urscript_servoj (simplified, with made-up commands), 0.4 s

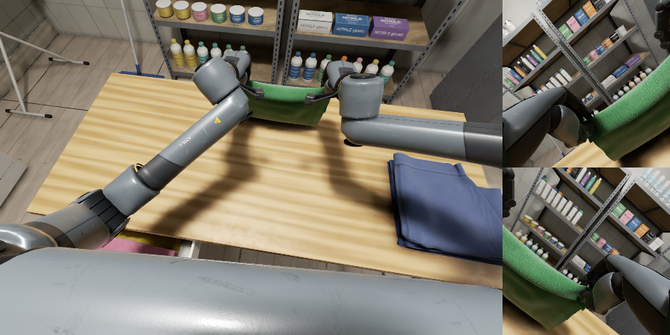R joints 57 66 -83 113 5 -57 98, 628 -160 1003, 34 -2 -94, 94 -1 34, 1, tips 19 44 120, 25 62 125, 6 61 124, -13 56 121. L joints 23 22 -37 102 -6 -62 45, 642 74 1002, 33 -3 -94, -93 11 -34, 4, tips 18 -42 121, 25 -62 125, 6 -63 125, -13 -56 121. Torso joints 747. Base. Head 5 62. Camera 115 5 1483, 47 4 -88, 9 -100 0
right: servoj([0.9866, 1.1465, -1.4573, 1.9767, 0.0898, -0.9917, 1.7107])
right: rq_move(251)
right: set_thumb([0.019, 0.044, 0.120])
right: set_index([0.025, 0.062, 0.125])
right: set_middle([0.006, 0.061, 0.124])
right: set_ring([-0.013, 0.056, 0.121])
left: servoj([0.4004, 0.3774, -0.6381, 1.7884, -0.1027, -1.0886, 0.7774])
left: rq_move(245)
left: set_thumb([0.018, -0.042, 0.121])
left: set_index([0.025, -0.062, 0.125])
left: set_middle([0.006, -0.063, 0.125])
left: set_ring([-0.013, -0.056, 0.121])
set_torso([0.747])
set_base([0.000, 0.000, 0.0000])
set_head([0.0855, 1.0800])

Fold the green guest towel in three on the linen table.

right: servoj([0.9164, 1.1581, -1.4820, 2.0411, 0.0161, -1.0343, 1.7543])
right: rq_move(255)
right: set_thumb([0.020, 0.062, 0.112])
right: set_index([0.024, 0.047, 0.119])
right: set_middle([0.006, 0.052, 0.120])
left: servoj([0.2941, 0.4053, -0.6775, 1.8677, -0.1531, -1.0962, 0.8088])
left: rq_move(255)
left: set_thumb([0.020, -0.062, 0.111])
left: set_index([0.024, -0.044, 0.118])
left: set_middle([0.006, -0.053, 0.121])
set_base([0.000, 0.000, -0.0002])
set_head([0.0833, 1.0790])
